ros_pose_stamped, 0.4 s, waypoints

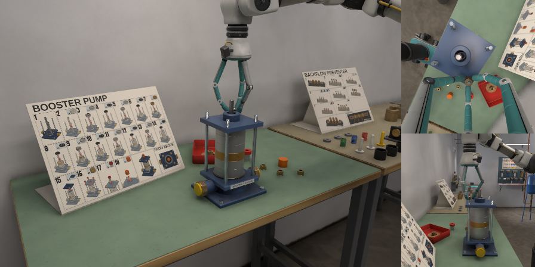R 530 158 231, 0 0 -100, 100 -9 0, 22, tips 0 -17 199, 15 9 199, -15 9 199. Camera -149 811 458, 75 -58 -31, -61 -79 1
pose: {position: {x: 0.5301, y: 0.1578, z: 0.2312}, orientation: {x: -0.737, y: -0.676, z: 0.002, w: 0.001}}
gripper: {position: 0.0219}
thumb: {thumb_x: 0.0000, thumb_y: -0.0173, thumb_z: 0.1986}
index: {index_x: 0.0150, index_y: 0.0091, index_z: 0.1986}
middle: {middle_x: -0.0148, middle_y: 0.0088, middle_z: 0.1985}

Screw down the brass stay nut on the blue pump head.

pose: {position: {x: 0.5305, y: 0.1573, z: 0.2309}, orientation: {x: -0.280, y: -0.960, z: 0.001, w: 0.002}}
gripper: {position: 0.0257}
thumb: {thumb_x: 0.0000, thumb_y: -0.0193, thumb_z: 0.1996}
index: {index_x: 0.0163, index_y: 0.0100, index_z: 0.1995}
middle: {middle_x: -0.0167, middle_y: 0.0100, middle_z: 0.1995}
